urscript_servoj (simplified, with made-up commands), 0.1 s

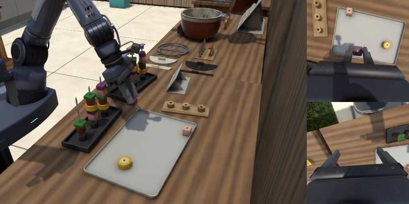R joints -10 12 7 90 -21 85 20, 421 -201 252, 0 0 -100, 0 100 0, 110. L joints -8 30 10 92 -47 49 -130, 573 157 150, 42 8 -91, 18 -98 0, 29. Torso joints 458. Base. Camera 1011 -494 627, -41 74 -54, 88 48 0
right: servoj([-0.1700, 0.2016, 0.1194, 1.5689, -0.3600, 1.4833, 0.3407])
right: rq_move(0)
left: servoj([-0.1378, 0.5178, 0.1792, 1.6008, -0.8220, 0.8636, -2.2639])
left: rq_move(188)
set_torso([0.458])
set_base([0.000, 0.000, 0.0000])

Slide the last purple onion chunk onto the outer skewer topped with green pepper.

left: servoj([-0.2426, 0.4371, 0.2061, 1.6855, -0.8179, 0.9356, -2.1604])
left: rq_move(193)
set_base([0.000, 0.000, -0.0002])
